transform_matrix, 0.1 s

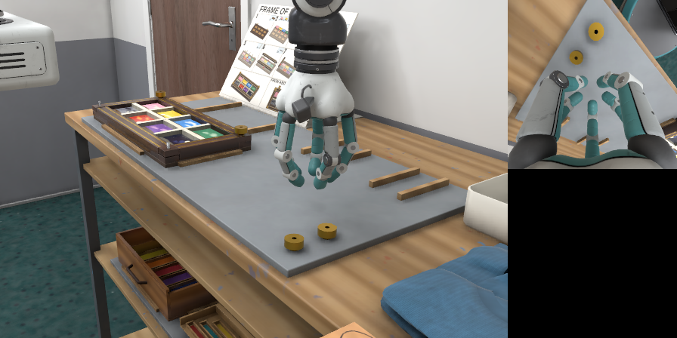R 450 -305 91, 0 1 -100, 22 97 1, 34, tips 0 -25 147, 24 -7 146, 15 20 147, -14 20 146, -24 -8 147. Base. Camera -13 -855 369, 51 78 -36, 83 -55 0
matrix: -0.974 0.225 0.003 0.450 0.225 0.974 0.008 -0.305 -0.001 0.008 -1.000 0.091; gripper: 0.034; thumb: 0.000 -0.025 0.147; index: 0.024 -0.007 0.146; middle: 0.015 0.020 0.147; ring: -0.014 0.020 0.146; little: -0.024 -0.008 0.147
base: 0.000 0.000 0.000

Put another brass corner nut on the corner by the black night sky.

matrix: -0.994 -0.107 0.002 0.441 -0.107 0.994 0.001 -0.339 -0.002 0.000 -1.000 0.079; gripper: 0.033; ring: -0.014 0.021 0.146; little: -0.024 -0.008 0.146
